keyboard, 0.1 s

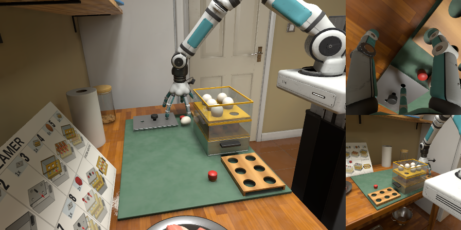R 18 405 1065, -3 99 14, -16 13 -98, 158, tips 0 -90 147, 85 -28 146, 53 73 147, -53 72 146, -86 -28 147. Base. Camera 459, -2 38 92, 100 4 0

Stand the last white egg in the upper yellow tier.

> a3 s4
